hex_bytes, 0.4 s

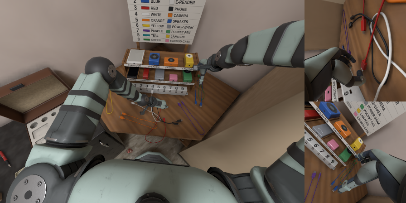R 233 384 386, 0 100 0, 10 0 100, 81, tips 13 -10 103, 18 89 104, 3 90 105, -11 90 102. L 66 655 371, 17 83 53, -96 0 29, 15, tips 14 -20 91, 14 -59 92, 5 -36 63, -9 -33 56. Base. Head 5 58. Camera 1478, 0 85 52, 100 0 0

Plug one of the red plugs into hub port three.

80080080080080080000080080080080080080080080080080080080088D8068C6800800800D957FF7D7800800827801800800800800800800800800800800800
